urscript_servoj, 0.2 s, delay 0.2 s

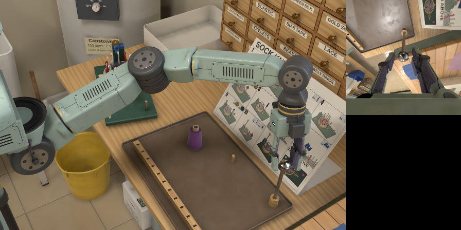R joints -4 111 92 54 60 93 -126, 794 -319 194, -7 -23 -97, 96 -29 0, 42. Torso joints 609. Base. Camera 195 -811 1016, 35 64 -68, 88 -47 2
servoj([-0.0717, 1.9404, 1.6112, 0.9401, 1.0480, 1.6173, -2.1923])
rq_move(166)
set_torso([0.609])
set_base([0.000, 0.000, 0.0000])

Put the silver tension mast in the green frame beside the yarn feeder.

servoj([-0.0749, 1.9357, 1.6123, 0.9495, 1.0494, 1.6093, -2.1961])
set_base([0.000, 0.000, -0.0005])
